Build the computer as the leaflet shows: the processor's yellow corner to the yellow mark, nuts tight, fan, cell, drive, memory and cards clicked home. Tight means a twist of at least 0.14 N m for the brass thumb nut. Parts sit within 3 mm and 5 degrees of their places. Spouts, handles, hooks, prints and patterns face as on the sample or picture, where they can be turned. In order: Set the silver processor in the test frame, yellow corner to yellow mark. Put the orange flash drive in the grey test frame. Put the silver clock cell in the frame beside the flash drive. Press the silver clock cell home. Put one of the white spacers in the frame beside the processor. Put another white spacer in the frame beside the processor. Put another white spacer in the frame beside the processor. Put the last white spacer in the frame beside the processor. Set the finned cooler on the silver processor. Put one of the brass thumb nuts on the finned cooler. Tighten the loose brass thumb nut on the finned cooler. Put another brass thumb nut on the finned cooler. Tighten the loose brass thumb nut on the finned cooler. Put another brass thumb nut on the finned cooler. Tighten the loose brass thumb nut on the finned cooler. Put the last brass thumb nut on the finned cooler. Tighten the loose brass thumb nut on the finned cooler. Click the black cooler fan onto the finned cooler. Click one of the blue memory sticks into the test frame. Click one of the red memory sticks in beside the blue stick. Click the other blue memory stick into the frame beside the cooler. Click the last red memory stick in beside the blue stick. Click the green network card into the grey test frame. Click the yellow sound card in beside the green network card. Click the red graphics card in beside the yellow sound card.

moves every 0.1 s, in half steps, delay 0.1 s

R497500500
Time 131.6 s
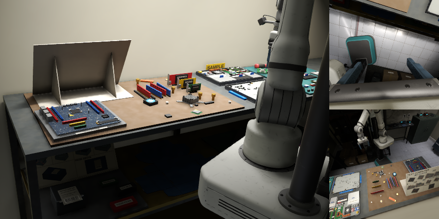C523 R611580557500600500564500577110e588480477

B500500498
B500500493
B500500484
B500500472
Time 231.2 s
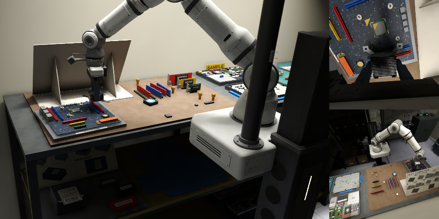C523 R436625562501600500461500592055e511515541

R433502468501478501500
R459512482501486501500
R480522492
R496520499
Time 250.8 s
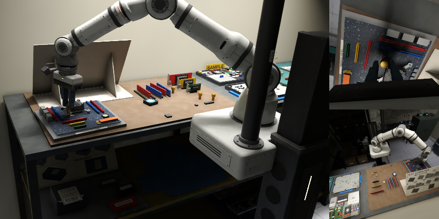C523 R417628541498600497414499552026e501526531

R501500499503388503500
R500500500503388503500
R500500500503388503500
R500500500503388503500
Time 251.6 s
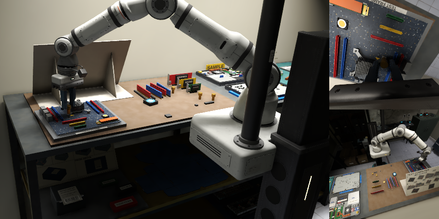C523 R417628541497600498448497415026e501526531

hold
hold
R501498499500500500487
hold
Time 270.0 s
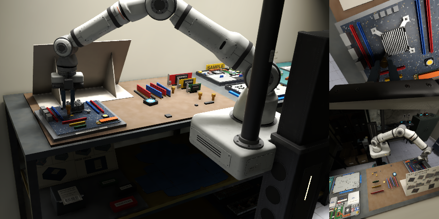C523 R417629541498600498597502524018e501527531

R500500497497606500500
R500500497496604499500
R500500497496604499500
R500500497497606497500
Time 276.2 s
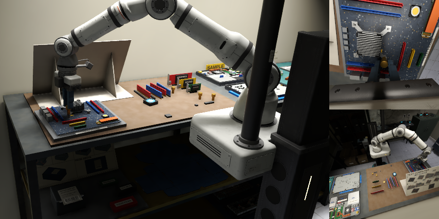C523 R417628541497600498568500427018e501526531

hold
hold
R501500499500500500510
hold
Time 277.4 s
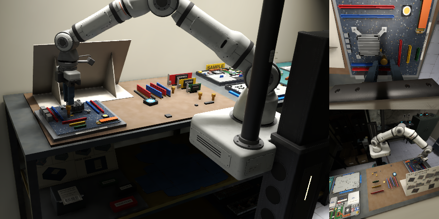C523 R418623542498600498564499423027e502524531

R556494555503452500500
R574500573503436500500
R584502583503426500500
R590502585503422500500
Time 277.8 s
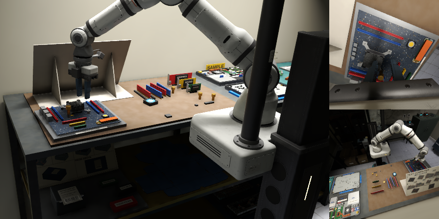C523 R431622555498600498588501453030e509516536

R590502585503420500500
R590502585501420499500
R590502585501420499500
R589502587503420500500
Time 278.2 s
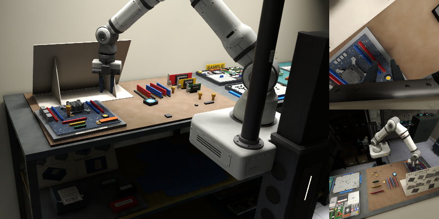C523 R451622573498600498599502510030e520507545

R589502587503422500500
R590502585501422499500
R589502587501420499500
R589504587503420500500
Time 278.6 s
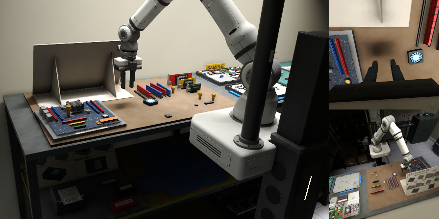C523 R470623592499600498577502564030e529503553

R590502585503420500500
R590502585504420499500
R590502585503420497500
R589502587501420499500
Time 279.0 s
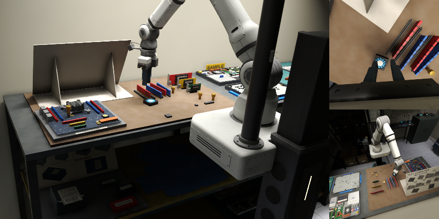C523 R490624610499600499528501596030e539501562

R589502587501420499500
R587502585501422499500
R583502581503426497500
R570504569501436499500
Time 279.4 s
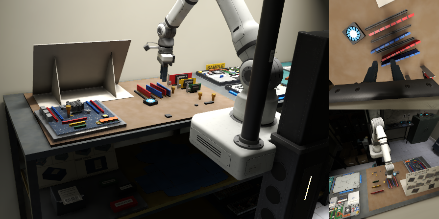C523 R509624629499600499471501596030e548501571

R554506553501450499500
R534516534503468500500
R517526517503484500500
R506524506500494500500
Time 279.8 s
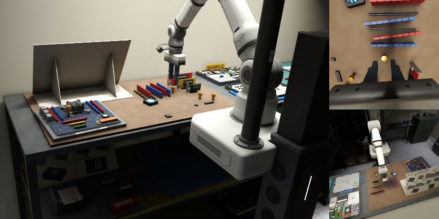C523 R520627639500600500442500581030e553504578

R501516501
hold
R500502500
hold
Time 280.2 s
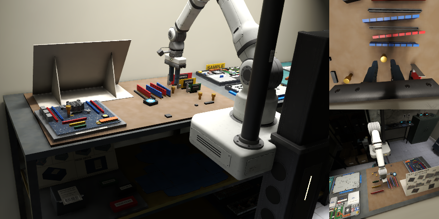C523 R520630639500600500441500581030e553506580

hold
R500506500501510499500
R500516500501520499500
R500524497500526500500
R501526499500528500500
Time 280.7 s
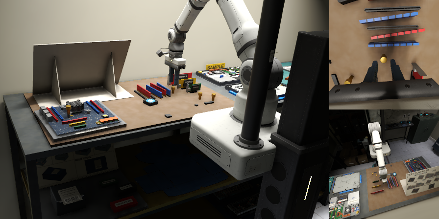C523 R520632639500600501447500585030e552507581

R501522499500520500500
R500516500
R500510500
hold
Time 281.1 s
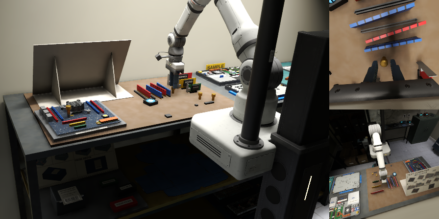C523 R520636639500600500459500591030e551509583

hold
R500500500500500500484
hold
hold
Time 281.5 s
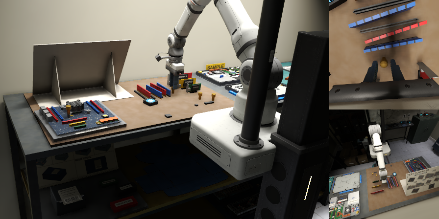C523 R520637639500600500459500591028e551509583

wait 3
R500500500500500500495
hold
hold
R500488500
R500472497
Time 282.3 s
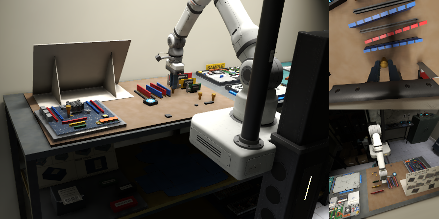C523 R520637639500600500459500591018e551509583

R496456493500496500500
R490448487500492500500
R476460471500484500500
R458474451500472500500
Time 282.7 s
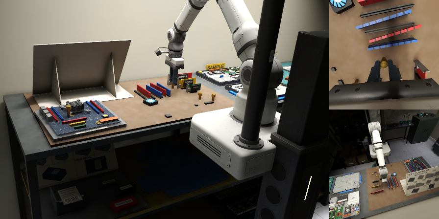C523 R519629638500600500457500590018e552505579

R440480430500460500500
R427482417500452500500
R420484413500452500500
R416486415499454499500
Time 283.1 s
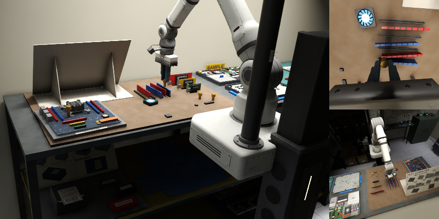C523 R507624624500600501434500575018e548500570

R410486420497462500500
R404490426499470501500
R400494433499476501500
R396496437500482500500
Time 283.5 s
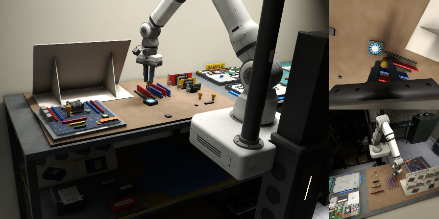C523 R487621607501600501415500553018e539500561

R396496437500484500500
R395498436499484501500
R395496436499484501500
R395496439500484500500
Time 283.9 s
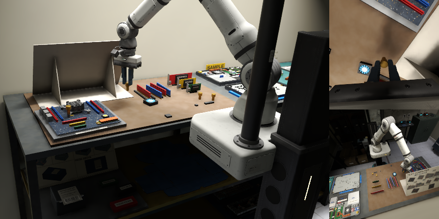C523 R465621593501600501409501541018e528505554

R395496439500484500500
R396498437499486501500
R400496439500486503500
R405496443501486501500
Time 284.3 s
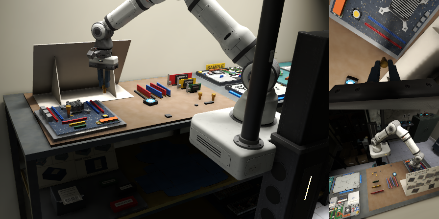C523 R442620580501600500405501530018e515513548

R423502453500488500500
R443510467499492501500
R469516483499494501500
R487522493
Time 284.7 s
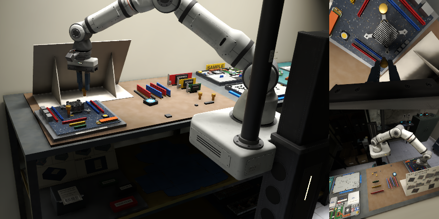C523 R425621570501600501402501521018e506523544

R497520497
R499514499
hold
hold
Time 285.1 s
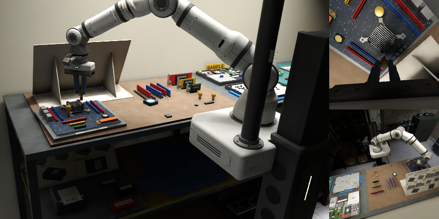C523 R423625569501600500402501520018e504527544

hold
R501502501500500503500
R501504501501500504500
R500506500501500504500
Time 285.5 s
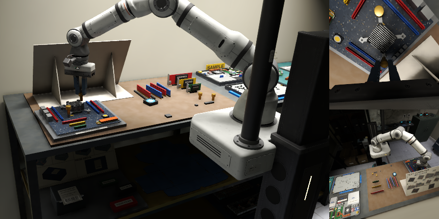C523 R423626569499600501402499520018e504526544

R500508500
R500508500500500503500
R500508500
R500506500
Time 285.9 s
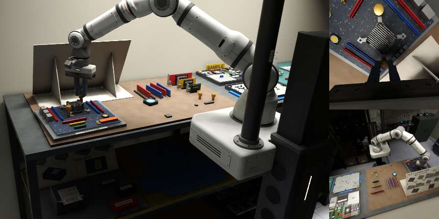C523 R423627569497600501402497520018e504526544

R501506499
R500504500
hold
hold
R500504500500524500500
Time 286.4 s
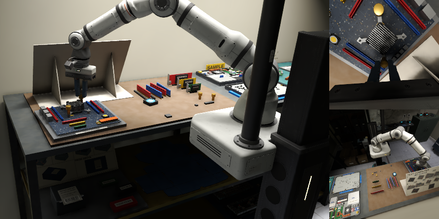C523 R423628569497600501402497520018e504526544

R500504500497550500500
R500504500497576500500
R500504500497594500500
R500504500497602500500
